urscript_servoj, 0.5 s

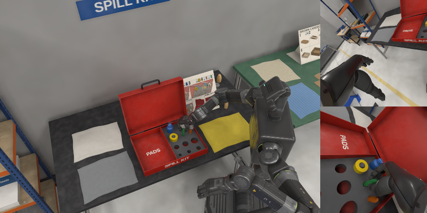R joints 50 34 -60 113 24 -97 72, 474 -148 90, -1 -2 -100, 97 -25 -1, 10, tips 15 33 124, 24 57 126, 6 58 126, -10 42 56, -22 42 51. L joints 69 117 -41 135 102 -70 27, 268 397 337, 0 0 -100, -100 0 0, 96, tips 15 12 123, 21 -106 124, 4 -106 125, -13 -107 122, -28 -104 102. Torso joints 329. Base. Camera 341 983 1484, 17 -68 -71, -98 -19 -5
servoj([0.8749, 0.6005, -1.0411, 1.9715, 0.4227, -1.7005, 1.2582]) # right
rq_move(229) # right
set_thumb([0.015, 0.033, 0.124]) # right
set_index([0.024, 0.057, 0.126]) # right
set_middle([0.006, 0.058, 0.126]) # right
set_ring([-0.010, 0.042, 0.056]) # right
set_little([-0.022, 0.042, 0.051]) # right
servoj([1.2096, 2.0428, -0.7112, 2.3557, 1.7884, -1.2157, 0.4641]) # left
rq_move(0) # left
set_thumb([0.015, 0.012, 0.123]) # left
set_index([0.021, -0.106, 0.124]) # left
set_middle([0.004, -0.106, 0.125]) # left
set_ring([-0.013, -0.107, 0.122]) # left
set_little([-0.028, -0.104, 0.102]) # left
set_torso([0.329])
set_base([0.000, 0.000, 0.0000])

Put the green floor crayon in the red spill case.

servoj([0.8498, 0.6009, -1.0542, 1.9564, 0.3961, -1.6690, 1.2648]) # right
rq_move(255) # right
set_thumb([0.016, 0.042, 0.122]) # right
set_index([0.023, 0.052, 0.124]) # right
set_middle([0.006, 0.055, 0.124]) # right
set_ring([-0.010, 0.043, 0.056]) # right
set_base([0.000, 0.000, -0.0003])
